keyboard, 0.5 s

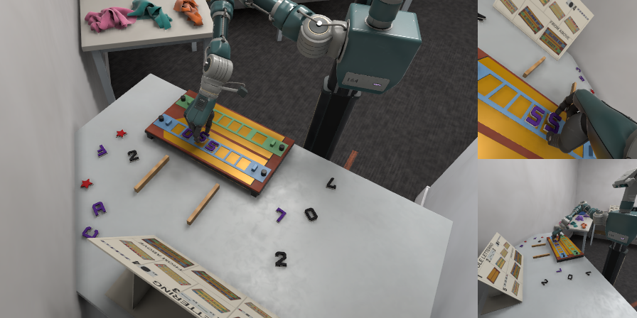R -66 849 740, -1 100 0, -53 -1 -85, 23, tips 15 20 124, 15 72 125, 6 45 62, -10 42 56, -22 41 51. Base. Camera 886, 5 79 61, 100 -6 0

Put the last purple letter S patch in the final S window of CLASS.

> a2 f17 w1 x15
